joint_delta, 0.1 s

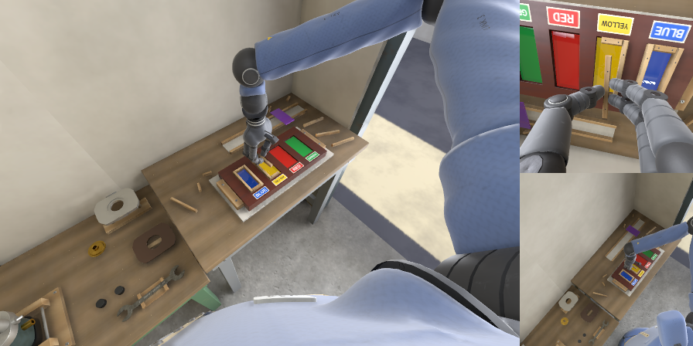R joints 101 32 -116 115 -73 -5 51, 681 -151 99, 7 -9 -99, -51 86 -11, 5, tips 0 -14 176, 15 14 178, -15 14 178. Torso joints 798. Base. Head -13 53. Camera 130 -22 744, 58 -13 -80, -23 -97 0

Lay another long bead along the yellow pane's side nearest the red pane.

R502531490513497494521495t500508497i500494498m500494498 T499 B500500500 E500499
